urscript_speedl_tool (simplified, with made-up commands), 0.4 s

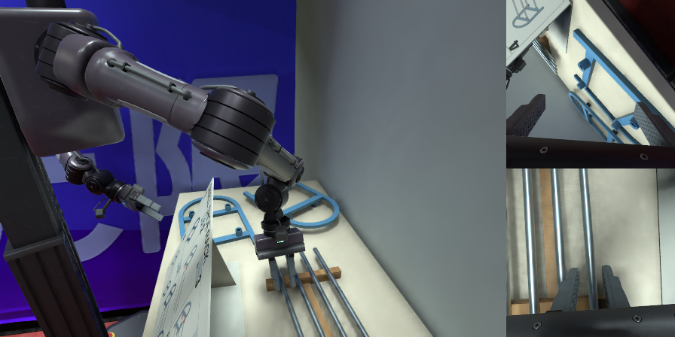R 50 521 500, 10 93 -36, -98 4 -18, 28. L -329 479 766, 86 49 -18, -27 71 65, 110. Base. Camera 579, -2 40 91, 100 5 0

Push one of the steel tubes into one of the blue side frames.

right: speedl(in_tool([-0.028, 0.000, 0.068, 0.00, 0.00, 0.00]), a=5)
right: rq_move(190)
left: speedl(in_tool([0.000, 0.000, 0.000, 0.00, 0.00, 0.00]), a=5)
left: rq_move(0)
set_base([0.000, 0.000, 0.000])
